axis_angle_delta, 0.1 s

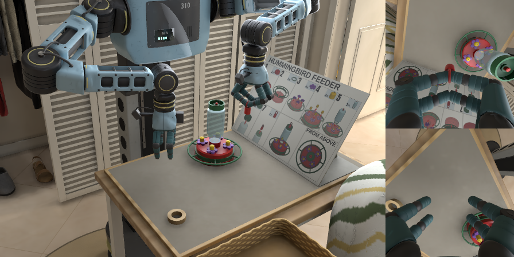R 340 -169 108, 0 0 -100, -81 58 0, 62, tips 19 -39 122, 19 39 122, -19 39 122, -19 -39 122. L 415 82 213, 2 0 -100, -94 -33 -2, 0, tips 19 5 109, 19 -6 109, -19 -5 108, -19 5 108. Base. Camera 1225 -672 711, -73 50 -46, 55 83 1

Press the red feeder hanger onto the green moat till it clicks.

right position: 0.0 0.0 0.0; gripper: 6.2; thumb: 0.0 -0.1 0.0; index: 0.0 0.0 0.0; middle: 0.0 0.0 0.0; ring: 0.0 -0.1 0.0
left position: -5.5 -1.6 1.4; rotation: 0.01 0.09 -1.00 13.1; thumb: 0.0 -0.7 -0.6; index: 0.0 1.1 -0.9; middle: 0.0 1.0 -0.8; ring: 0.0 -1.0 -0.8
base: 0.0 0.0 0.0
